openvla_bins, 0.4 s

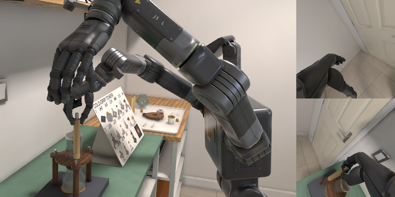R -222 67 960, -14 97 18, -91 -6 -40, 8, tips 15 35 124, 25 62 126, 6 54 125, -10 43 56, -22 42 51. L -141 -16 593, -6 97 23, 43 -18 88, 96, tips 15 12 123, 21 -106 124, 4 -106 125, -13 -107 122, -28 -104 102. Base. Camera 597, 6 -97 -23

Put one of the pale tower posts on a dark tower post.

126 131 129 128 128 128 0 128 128 128 128 128 128 128 128 128 128 128 128 128 128 128 128 128 128 128 128 128 255 128 128 128 128 128 128 128 128 128 128 128 128 128 128 128 128 128 128
